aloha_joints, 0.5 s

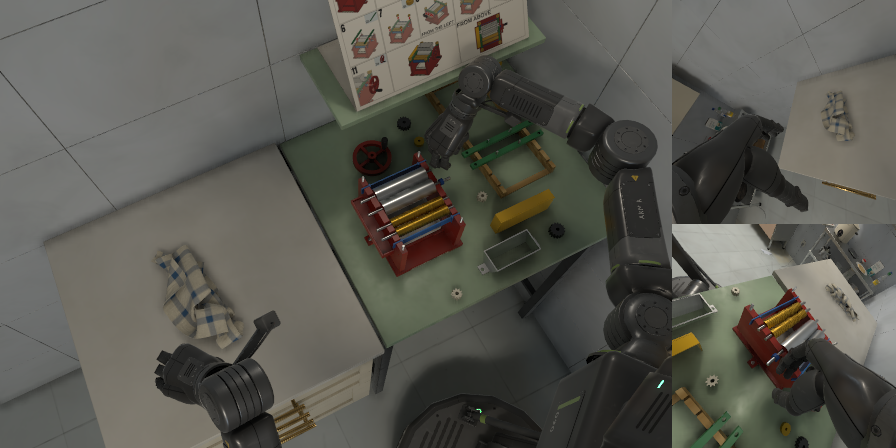R joints 86 72 -87 65 114 -84 -82, 433 -527 152, -6 -19 -98, 29 94 -20, 21, tips 15 29 124, 24 65 125, 6 65 125, -10 40 66, -22 39 60. L joints 89 22 -47 76 49 -102 36, 596 151 387, 0 0 -100, -100 0 0, 96, tips 15 12 123, 21 -106 124, 4 -106 125, -13 -107 122, -28 -104 102. Torso joints 380. Base. Camera 310 200 1329, 22 -36 -91, -89 -45 -3
[1.557, 0.379, -0.825, 1.321, 0.851, -1.788, 0.624, 1.00, 0.015, 0.012, 0.123, 0.021, -0.106, 0.124, 0.004, -0.106, 0.125, -0.013, -0.107, 0.122, -0.028, -0.104, 0.102, 1.499, 1.261, -1.521, 1.127, 1.998, -1.473, -1.433, 0.22, 0.015, 0.029, 0.124, 0.024, 0.065, 0.125, 0.006, 0.065, 0.125, -0.010, 0.040, 0.066, -0.022, 0.039, 0.060, 0.380, 0.000, 0.000, 0.000]

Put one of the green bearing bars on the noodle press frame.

[1.556, 0.379, -0.825, 1.319, 0.851, -1.787, 0.622, 1.00, 0.015, 0.012, 0.123, 0.021, -0.106, 0.124, 0.004, -0.106, 0.125, -0.013, -0.107, 0.122, -0.028, -0.104, 0.102, 1.419, 1.434, -1.507, 1.183, 1.980, -1.206, -1.005, 0.23, 0.015, 0.028, 0.124, 0.024, 0.066, 0.125, 0.006, 0.066, 0.125, -0.010, 0.040, 0.067, -0.021, 0.039, 0.060, 0.380, 0.000, 0.000, 0.000]
